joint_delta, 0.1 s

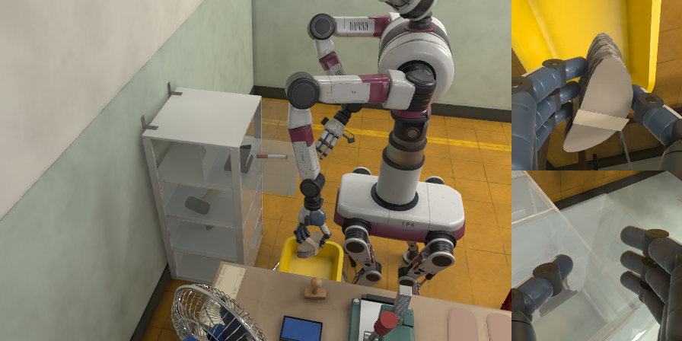R joints 103 -10 28 127 -9 66 -83, 366 73 790, 47 61 -64, -24 78 58, 42, tips 0 -30 145, 23 29 147, 0 29 147, -23 29 147. L joints 103 12 -17 110 -25 12 -6, 329 429 664, -8 16 -98, -96 26 12, 37, tips 0 33 145, 23 -16 146, 0 -22 147, -23 -28 146. Torso joints 204. Camera 256 1546 1882, 19 -75 -63, -97 -23 -2

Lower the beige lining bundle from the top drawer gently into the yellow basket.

R516496505515507524490501t500500500i500500500m500500500r500500500 L526500493520500522496486t500486497i500506498m500507498r500507498 T474
